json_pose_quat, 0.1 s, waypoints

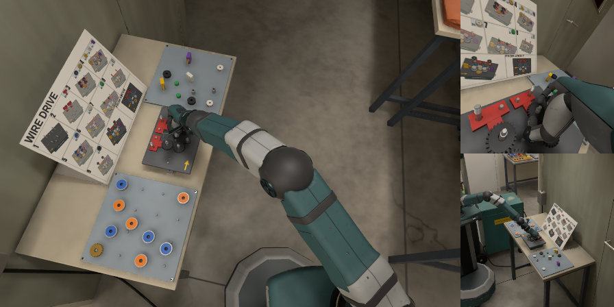R 624 483 926, -7 31 -95, 96 27 2, 20, tips 17 22 107, 17 70 108, 6 44 63. Base. Camera 138 330 1827, 39 -5 -92, -2 -100 5
{"arm": {"position": [0.624, 0.483, 0.926], "rotation": [0.124, -0.595, -0.787, -0.104], "gripper": 0.020, "thumb": [0.017, 0.022, 0.107], "index": [0.017, 0.070, 0.108], "middle": [0.006, 0.044, 0.063]}, "base": [0.000, 0.000, 0.000]}

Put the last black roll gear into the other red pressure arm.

{"arm": {"position": [0.624, 0.483, 0.920], "gripper": 0.005, "thumb": [0.016, 0.024, 0.106], "index": [0.018, 0.064, 0.106]}, "base": [-0.001, 0.000, 0.000]}
